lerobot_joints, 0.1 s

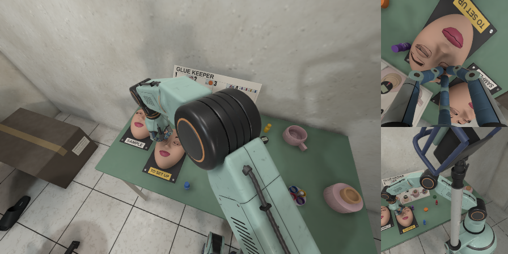R joints -52 48 70 -11 62 -41, 363 469 96, -1 -11 -99, -16 98 -10, 9, tips 0 -11 147, 11 7 147, -12 7 146. Torso joints 268. Base. Camera 42 233 707, 55 18 -82, 31 -95 0
{"j1.pos": -52.1, "j2.pos": 48.4, "j3.pos": 69.9, "j4.pos": -11.0, "j5.pos": 62.4, "j6.pos": -41.2, "grip.pos": 7, "thumb_x.pos": 0.0, "thumb_y.pos": -11.2, "thumb_z.pos": 146.7, "index_x.pos": 11.0, "index_y.pos": 6.5, "index_z.pos": 146.8, "middle_x.pos": -12.0, "middle_y.pos": 7.4, "middle_z.pos": 146.5, "t1.pos": 267.9, "forward.pos": 0.0, "left.pos": 0.0, "turn_left.pos": 0.0}

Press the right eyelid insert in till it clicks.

{"j1.pos": -52.2, "j2.pos": 48.5, "j3.pos": 70.4, "j4.pos": -11.4, "j5.pos": 61.4, "j6.pos": -40.8, "grip.pos": 0, "thumb_x.pos": 0.0, "thumb_y.pos": -6.2, "thumb_z.pos": 146.7, "index_x.pos": 6.0, "index_y.pos": 3.5, "index_z.pos": 146.8, "middle_x.pos": -8.0, "middle_y.pos": 4.4, "middle_z.pos": 146.5, "t1.pos": 267.9, "forward.pos": 0.2, "left.pos": 0.1, "turn_left.pos": 0.0}
